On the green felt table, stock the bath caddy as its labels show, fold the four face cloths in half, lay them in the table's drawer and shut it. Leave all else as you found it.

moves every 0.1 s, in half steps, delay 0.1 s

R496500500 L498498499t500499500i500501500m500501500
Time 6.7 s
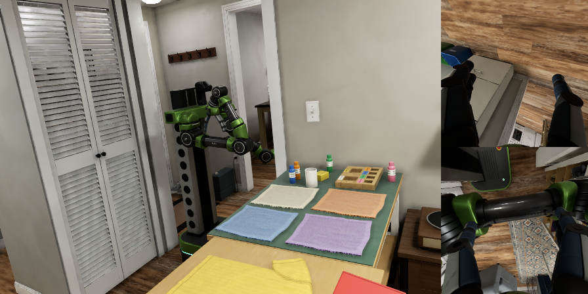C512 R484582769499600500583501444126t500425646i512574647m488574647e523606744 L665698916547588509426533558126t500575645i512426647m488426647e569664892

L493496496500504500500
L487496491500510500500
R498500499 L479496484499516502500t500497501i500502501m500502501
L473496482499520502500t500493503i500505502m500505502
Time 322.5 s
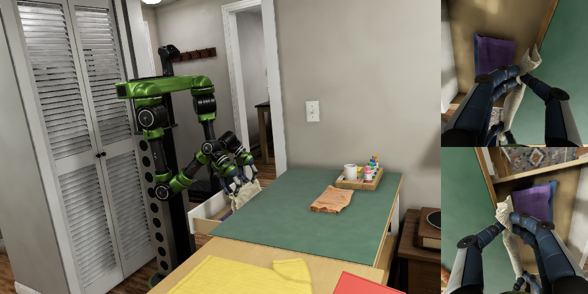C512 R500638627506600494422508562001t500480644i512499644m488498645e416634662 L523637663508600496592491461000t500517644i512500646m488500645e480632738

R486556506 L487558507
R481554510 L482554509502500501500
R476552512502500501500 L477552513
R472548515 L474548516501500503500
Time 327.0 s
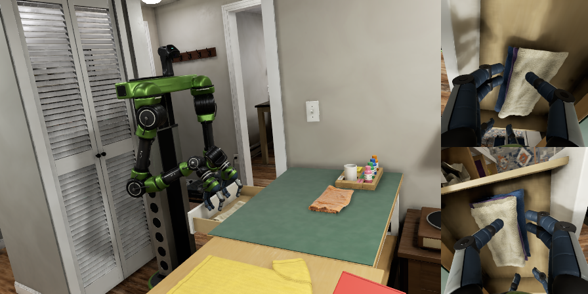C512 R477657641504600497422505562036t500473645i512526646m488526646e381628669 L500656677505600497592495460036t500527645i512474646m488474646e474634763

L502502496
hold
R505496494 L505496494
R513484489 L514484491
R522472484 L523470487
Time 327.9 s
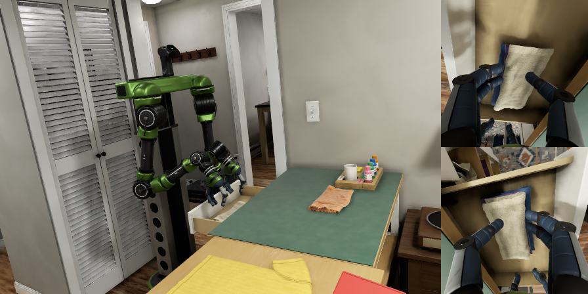C512 R484648638504600497422505562036t500473645i512526646m488526646e393632667 L507647674504600497592495460036t500527645i512474646m488474646e474634754

R563452465500502500500 L565454466501504498500
R572456461 L574458462501506498500
R579458460500504500500 L582460459501508498500
R588460458 L588462456501510498500
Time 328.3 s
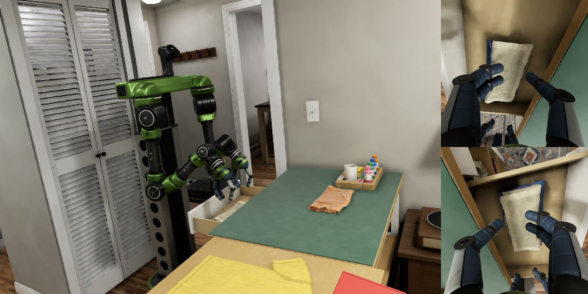C512 R495640632504600496422505563036t500473645i512526646m488526646e411634663 L519639668505600498590495458036t500527645i512474646m488474646e478633743

R593462456500504500500 L594464454499510497500
R598464454 L599468453499510497500
R601468453498504499500 L604472453499512497500
R604476453 L609478451499512497500
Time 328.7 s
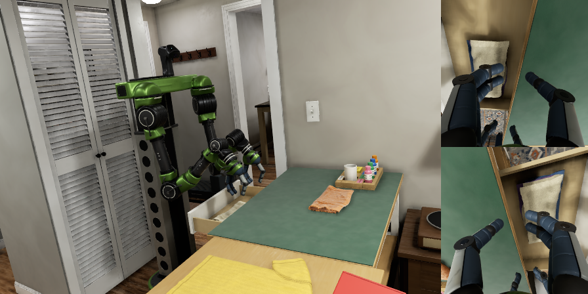C512 R511634625504600496424505564036t500473645i512526646m488526646e432633657 L535633661505600497588494452036t500527645i512474646m488474646e486630731

R608482453499504497500 L611484452499510497500
R611490452 L613490453499508497500
R613494453 L614496454
R613498455 L616498455
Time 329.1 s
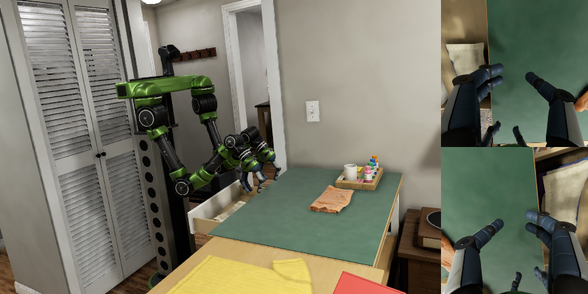C512 R532631617504600496425506566036t500473645i512526646m488526646e448627651 L556631652506600497585493447036t500527645i512474646m488474646e496625722

R614500458 L615500456
R613500460 L613500457
R611500461 L612500459
R606502461 L607500459
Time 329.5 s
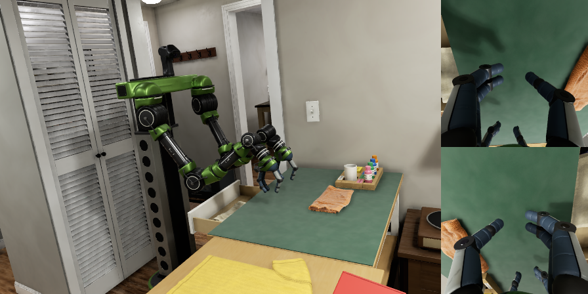C512 R551630610504600496425506566036t500473645i512526646m488526646e463620646 L575630646506600497585493447036t500527645i512474646m488474646e507618714

R603502459 L604502460
R598504459 L598504459
R592504458 L595504457
R587508459 L588506458
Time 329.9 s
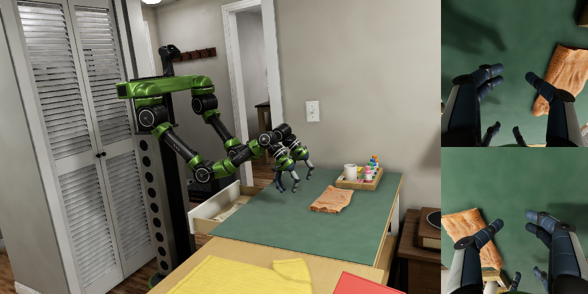C512 R567631604504600496425506566036t500473645i512526646m488526646e475610642 L592631639506600497585493447036t500527645i512474646m488474646e518609708

R579512460 L582510459
R574516462 L574512462
R566516464 L566514464
R558514467 L558514467
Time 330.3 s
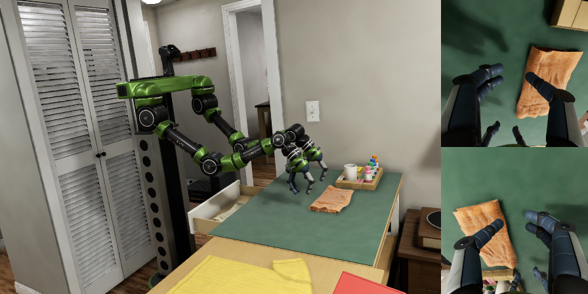C512 R578632599504600496425506566036t500473645i512526646m488526646e484599638 L603632634506600497585493447036t500527645i512474646m488474646e526599702

R549514471 L551512470
R536512478 L539510477
R523508487 L524506485500500500500
hold
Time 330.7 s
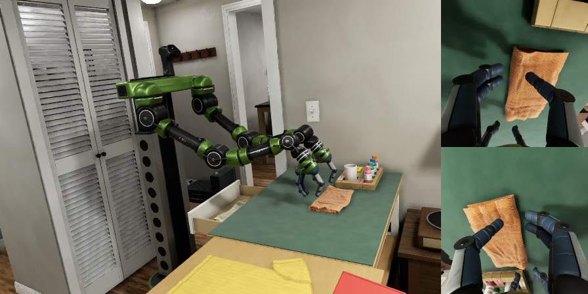C512 R585634595504600496425506566036t500473645i512526646m488526646e489592636 L610633630506600497585493447036t500527645i512474646m488474646e531591699

hold
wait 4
L500504496
L501504494
hold
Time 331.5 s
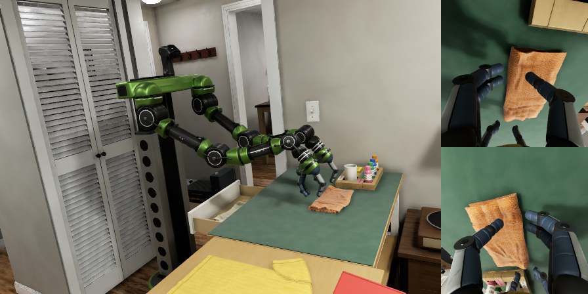C512 R586634595505600496425506566036t500473645i512526646m488526646e489592636 L610633630506600497585493447036t500527645i512474646m488474646e531591699

hold
L502504496
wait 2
R502512496 L502512496
R503520495 L502520496
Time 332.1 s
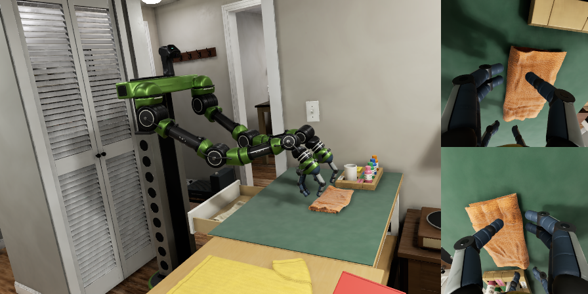C512 R586634595505600496425506566036t500473645i512526646m488526646e489592636 L610633630506600497585493447036t500527645i512474646m488474646e531590699

R503528495 L505528496
R503532495 L505534496
R505536496 L506536497
R505538496 L505538496499500502500
